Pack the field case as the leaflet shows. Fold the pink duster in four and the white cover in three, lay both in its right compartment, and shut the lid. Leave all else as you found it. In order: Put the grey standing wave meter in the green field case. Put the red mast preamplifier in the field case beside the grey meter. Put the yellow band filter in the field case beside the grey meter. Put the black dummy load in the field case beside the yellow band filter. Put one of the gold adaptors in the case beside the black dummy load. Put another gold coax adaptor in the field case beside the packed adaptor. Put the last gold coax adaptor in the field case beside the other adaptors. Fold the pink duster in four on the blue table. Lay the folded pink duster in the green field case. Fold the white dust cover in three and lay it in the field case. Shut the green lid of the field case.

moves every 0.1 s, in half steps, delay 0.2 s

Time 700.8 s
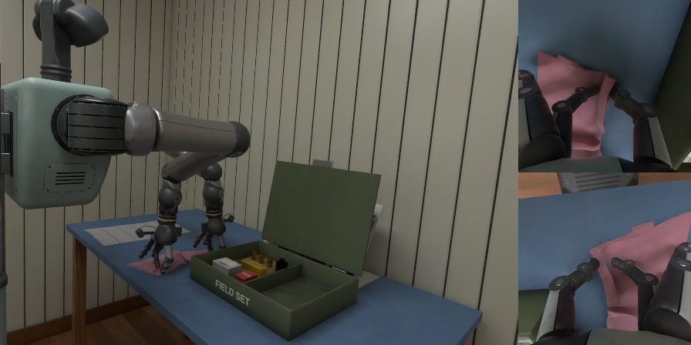C506 R426612514493599492431501572014t500484645i523600632m500516646r477599632e481502481 L466612553508599507569500428009t500513645i523400631m500485646r477398629e398502563

Rt500506499m500495500 Lt500494499m500505500
Rt500506499m500495500 Lt500494500m500506500
Lt500494499m500507499
Rt500506500m500501500 Lt500497499m500503499
Rt500505500 Lt500494497i500498499m500509496r500501502
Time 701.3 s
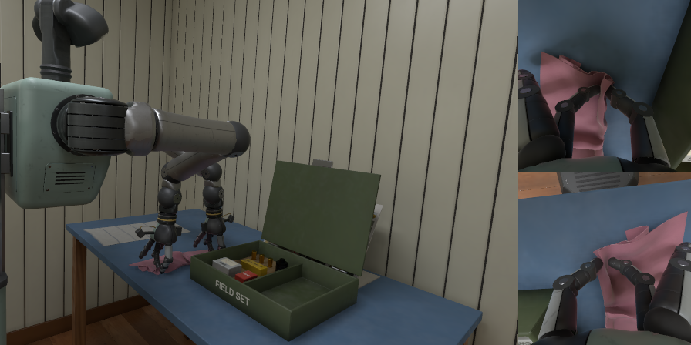C506 R426612514493599492431501572004t500490645i523600632m500512646r477600632e481502481 L466611553508599507569500428002t500507646i523400631m500487648r477398629e398502563

Rt500506500 Lt500491496i500502501m500514494r500505504
Rt500506499 Lt500490496i500506505m500515494r500506505
Rt500503498i500502498m500495499r500503498 Lt500491496i500506505r500509507
R496504501t500508496i500500499m500487496r500501499 L497500503t500488494i500506505m500518492r500505503
R492490502t500517490i500498501m500473487r500498502 L496486507t500480488m500532482
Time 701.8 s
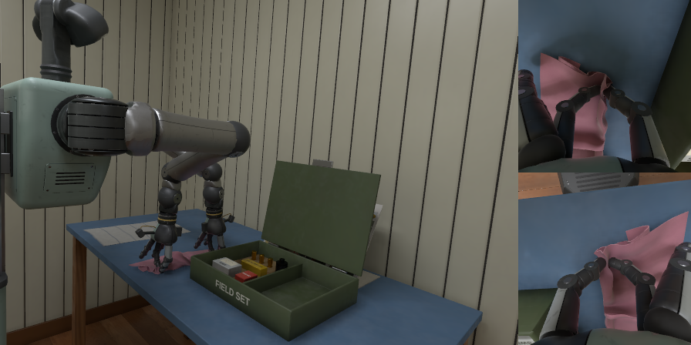C506 R426611514493599492431501572002t500494646i523600632m500513646r477600632e481502481 L466611553508599507569500428000t500506645i523402634m500489647r477405636e398502563

R486472504t500527483i500497503m500462475r500494505 L493470512t500471480i500503502m500544469
R481456505t500530480i500496503m500458470r500494505 L491454513t500470479i500503502m500545467r500498498
R479450506i500496503r500494505 L489448513i500503502
R479448508t500529480i500496503r500494505e491466506 L488444518i500504503r500497498e488464509
R478448510i500495503e488464508 L486448518i500504503r500497498e486460510
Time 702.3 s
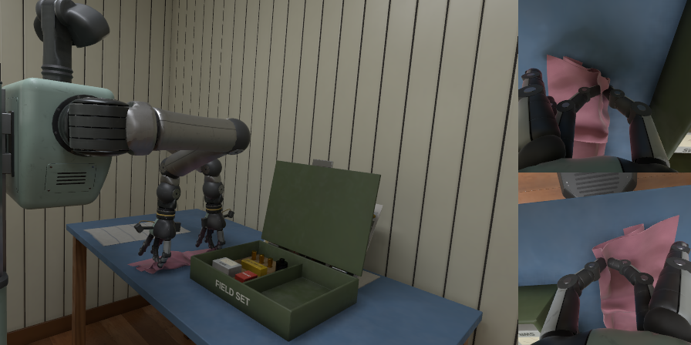C506 R423605515493599492431501572000t500495645i523594637m500511646r477595635e480498482 L465605556508599507569500428000t500505645i523409638m500489646r477414642e395496566

R473448516i500497502r500496503 L482450526i500502501e477464515
R467450524i500498501r500497502 L475450532i500500499e472470518
R461450531i500497502 L467450540i500499499
R452452538 L462450544
R451452540i500497502 L461450546
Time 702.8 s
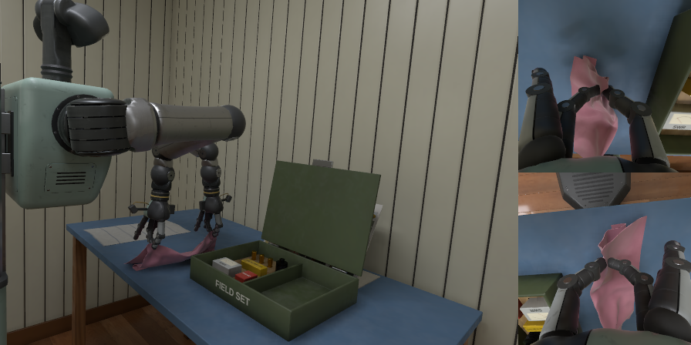C506 R416591520493599492431501572000t500495645i523589640m500511645r477589640e474489486 L460591563508599507569500428000t500505645i523415643m500489646r477414642e387486570

R451452540r500499500e449460526 L459450547
R455452539e448446521 L459452547
R453452540r500498501e446458521 L459452547
R454454537r500496502e453472517 L462454544
R460458534r500495503 L467456540
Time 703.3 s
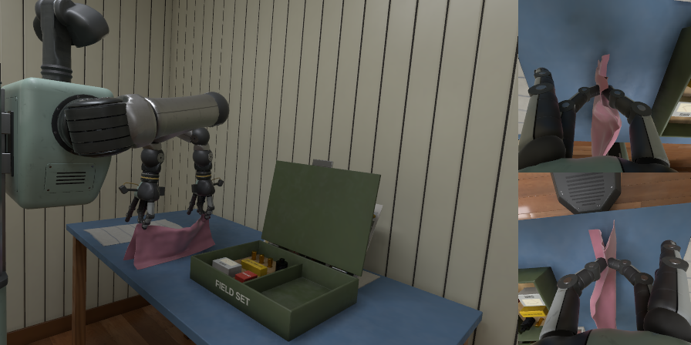C506 R404578532493599492431501572000t500495645i523585642m500511645r477587641e460479493 L450578576508599507569499428000t500505645i523416643m500489646r477414642e373477576

R468466525 L473466530
R476474517502500501500r500497501 L481474520
R489486507 L490486509
hold
Rr500497501
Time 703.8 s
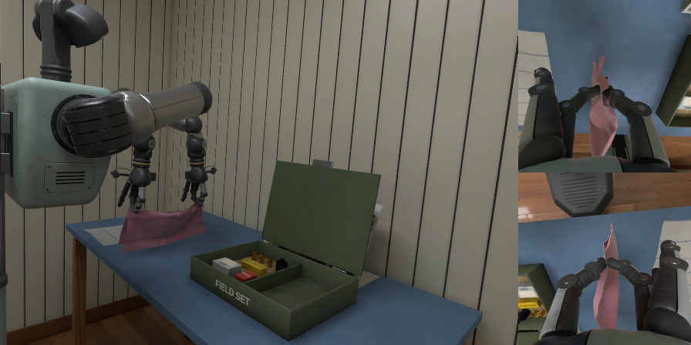C506 R394570539493599493431501572000t500495645i523585642m500511645r477581644e451475495 L442569585508599507569499428000t500505645i523416643m500489646r477414642e366473578

hold
hold
hold
hold
R499498496
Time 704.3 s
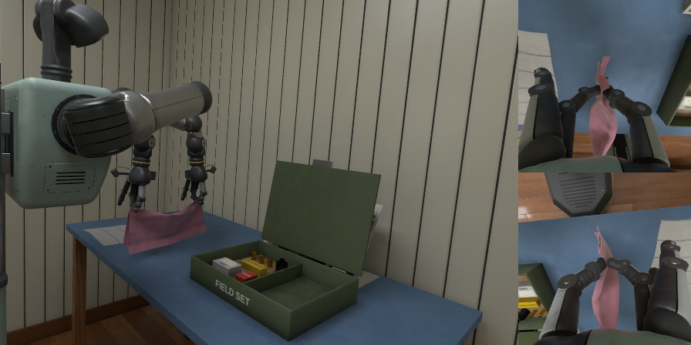C506 R395569540493599493431500572000t500495645i523585642m500511645r477578645e451475495 L442569585508599507569500428000t500505645i523416643m500489646r477414642e366473578

hold
hold
hold
hold
hold
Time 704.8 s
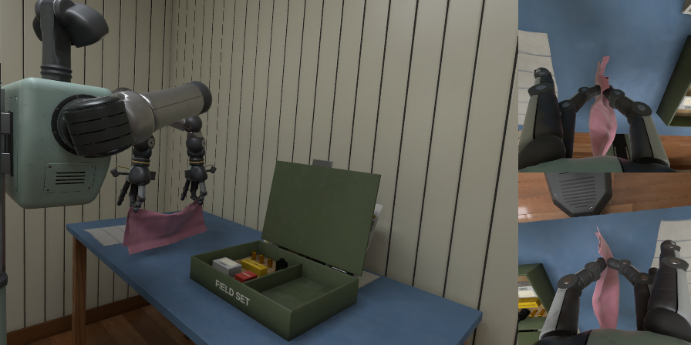C506 R395569539493599493431500572000t500495645i523585642m500511645r477578645e451475495 L442569585508599507569500428000t500505645i523416643m500489646r477414642e366473578

hold
hold
hold
hold
hold
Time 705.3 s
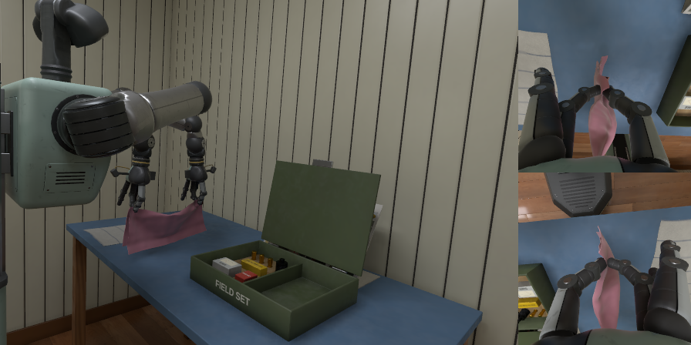C506 R395569540493599493431500572000t500495645i523585642m500511645r477578645e451475495 L442569585508599507569500428000t500505645i523416643m500489646r477414642e366473578

hold
hold
hold
hold
hold
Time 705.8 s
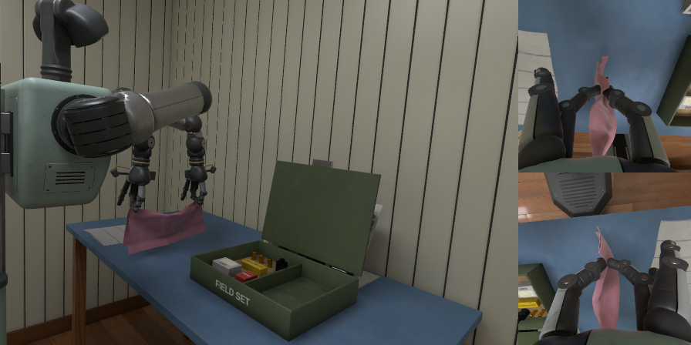C506 R395569540493599493431500572000t500495645i523585642m500511645r477578645e451475495 L442569585508599507569500428000t500505645i523416643m500489646r477414642e366473578

hold
hold
hold
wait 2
R504514493 L505518495
R506530486 L509538489
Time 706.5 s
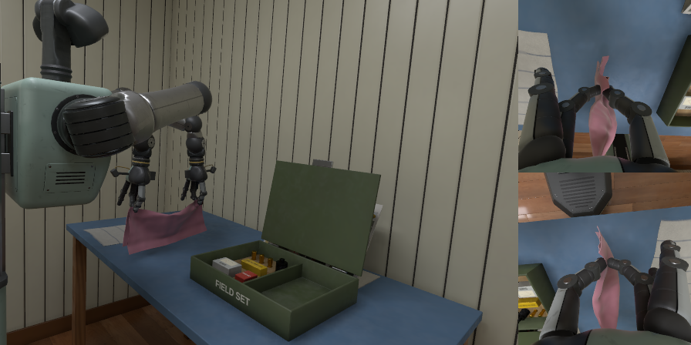C506 R395569540493599493431500572000t500495645i523585642m500511645r477578645e451475495 L442569585508599507569500428000t500505645i523416643m500489646r477414642e366473578

R515532479 L516546483
R522526475 L523540477
R525518468500500500500 L527532470
R527512463 L530524465
R530508465 L530518465
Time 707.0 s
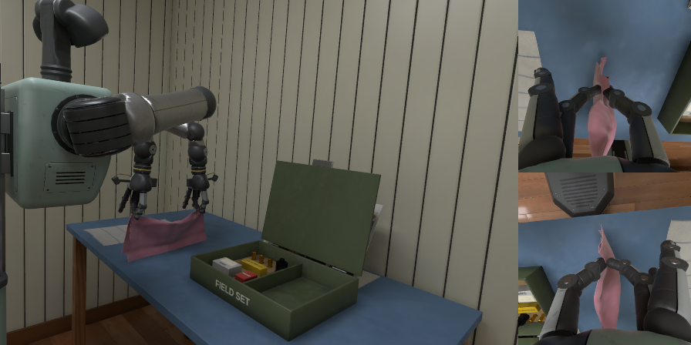C506 R398576535493599493431500572000t500495645i523585642m500510645r477578645e457479494 L446579582508599507569500428000t500505645i523416643m500489646r477414642e373480577

R530506467 L528516467
R528504467e532496481 L528514467
R526504468 L528510467
R525502468 L526506468
R522502473 L522502473
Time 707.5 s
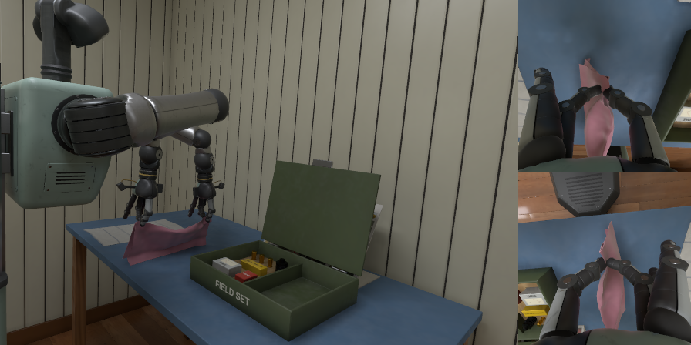C506 R406579527493599493431500572000t500495645i523585642m500510645r477578645e466479489 L454584573508599507569500428000t500505645i523416643m500489646r477413642e382483574

R514500484 L512500484
hold
hold
hold
hold
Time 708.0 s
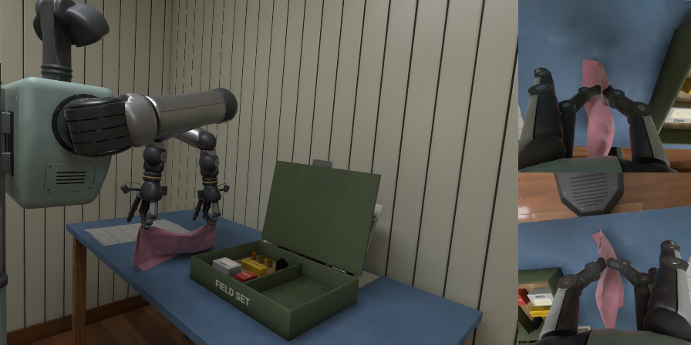C506 R410579523493599493431500572000t500495645i523585642m500510645r477578645e470479487 L458585569508599507569500428000t500505645i523416643m500489646r477413642e385484572

hold
hold
hold
hold
hold
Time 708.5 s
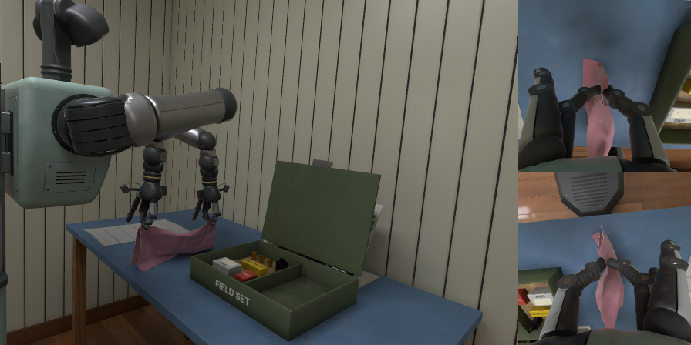C506 R410579523493599493431500572000t500495645i523585642m500510645r477578645e470479487 L458585569508599507569500428000t500505645i523416643m500489646r477413642e385484572

hold
hold
hold
hold
hold
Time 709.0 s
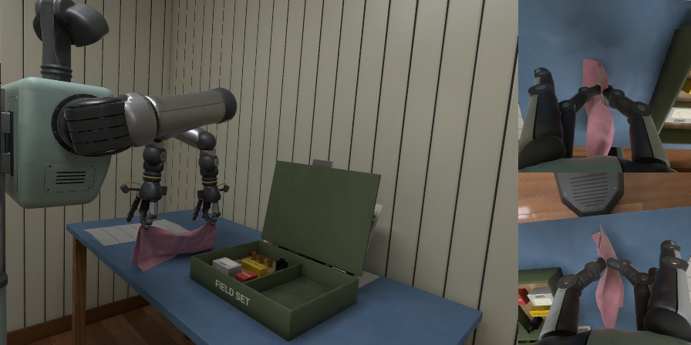C506 R410579523493599492431501572000t500495645i523585642m500510645r477578645e470479487 L458585569508599507569500428000t500505645i523416643m500489646r477413641e385484572

hold
hold
hold
hold
R502488493 L502498493
R506478490 L506498490
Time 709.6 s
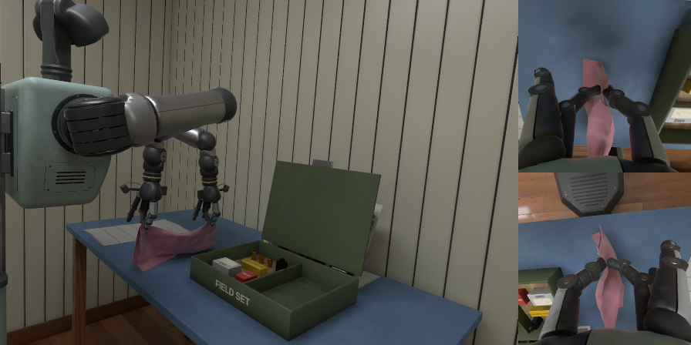C506 R410579523493599493431501572000t500495645i523585642m500510645r477578645e470479487 L458585569508599507569500428000t500505645i523416643m500489646r477413641e385484572

R509476487 L509494489
R508478490 L508490490
R504486493 L504492493
hold
hold
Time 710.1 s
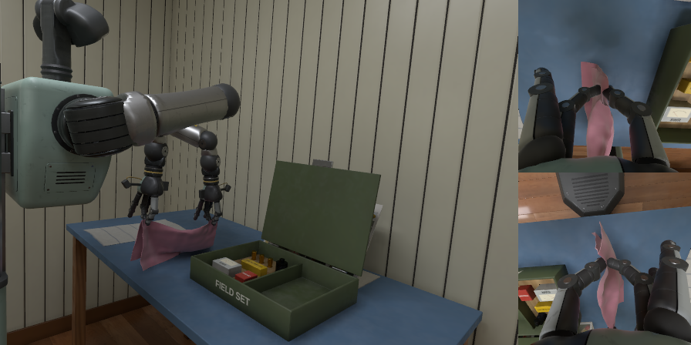C506 R412574521493599493431500572000t500495645i523585642m500510645r477578645e472477484 L460584567508599507569500428000t500505645i523416643m500489646r477413641e386483571

hold
hold
R499498496
L499498496
hold
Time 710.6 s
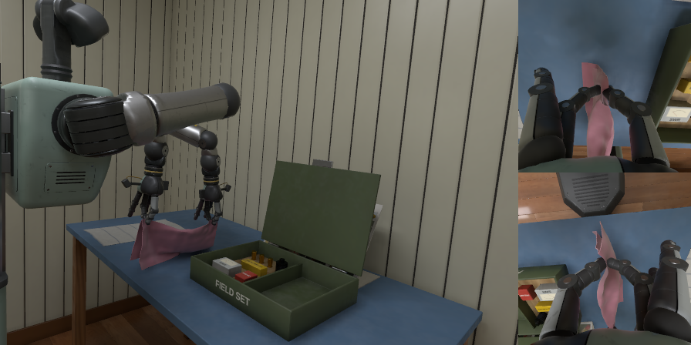C506 R412574521493599492431501572000t500495645i523585642m500510645r477578645e472477484 L460584567508599507569500428000t500505645i523416643m500489646r477413641e386483571

R499498498
hold
hold
hold
hold
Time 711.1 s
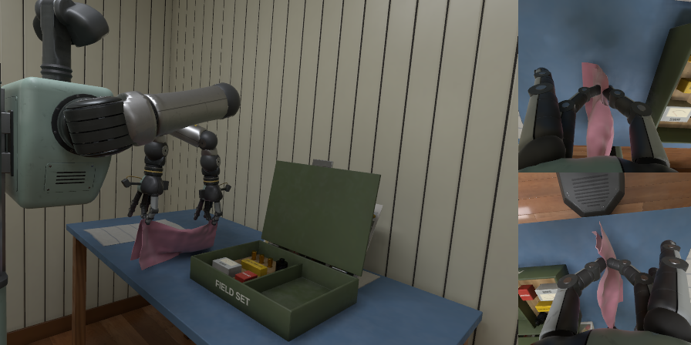C506 R412574521493599492431501572000t500495645i523585642m500510645r477578645e472476484 L460584567508599507569500428000t500505645i523416643m500489646r477413641e386483571

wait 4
R488488509503500503500 L488480509503500503500
R475478523506500507500 L475460523506500507500
R464474535508500508500 L464450535508500508500
R457474541511500509500e486494508 L455454539511498509500
R453480548513502511500 L451460547513498511500
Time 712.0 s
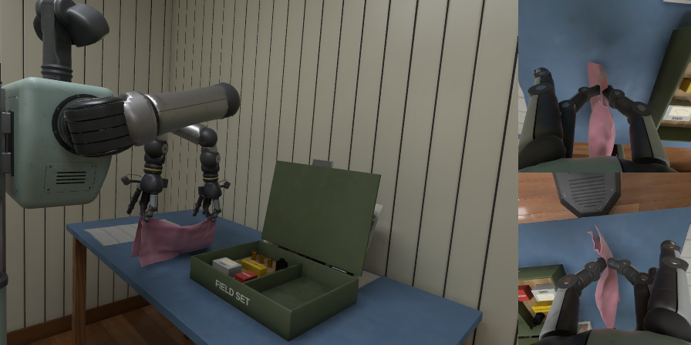C506 R408571524490599495431496572000t500495645i523585642m500510645r477578645e471476485 L457579571505599510569504428000t500505645i523416643m500489646r477413641e384478571

R450490551513502511500 L449470549511500511500
R449500549511500511500 L452478551511500511500
R453506548511500509500 L451488549511498511500
R463514537510502508500 L463502537509498510500
R475520523508500508500 L473516524507500509500
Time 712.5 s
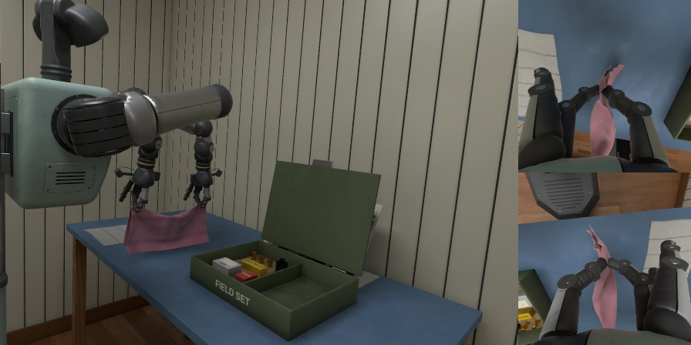C506 R395569538480598506433482572000t500495645i523585642m500510645r477578645e465479490 L443571585495598521569518430000t500505645i523416643m500489646r477413641e378473572

R496526501 L494526502
R514528484e517516493 L514528484502500501500
R525522470e529508484 L527520470e535512482
R532510464e535504478 L531510462e537506477
R533506462e537504475 L531504462
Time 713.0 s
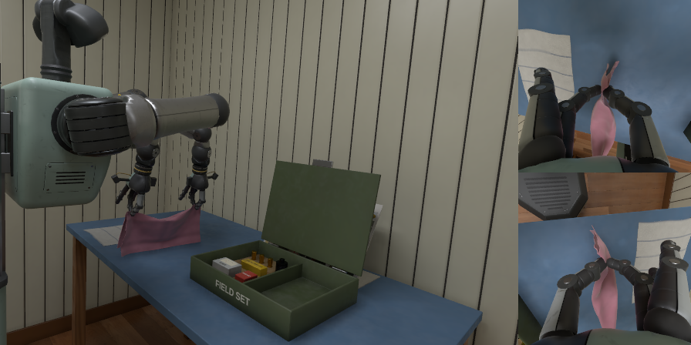C506 R392575541476597510433476571000t500495645i523585642m500510645r477578645e467483490 L441576588491597524568524431000t500505645i523416643m500489646r477413641e382476571

R531508462e533506476 L529506463
R530512465e531508477 L530512465
R526514468e531508477 L528514467
R525514470 L525514470
R522514473 L520512476
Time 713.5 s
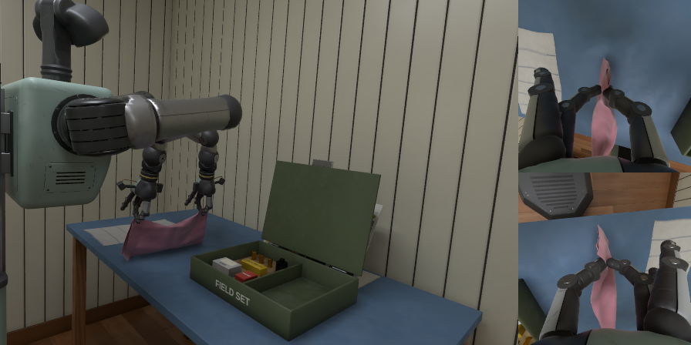C506 R401578532476597510434476571000t500495645i523585642m500510645r477578645e476485483 L449579578490596525568524431000t500505645i523416643m500489646r477413641e391478566

R512508484 L512508484
hold
hold
hold
hold
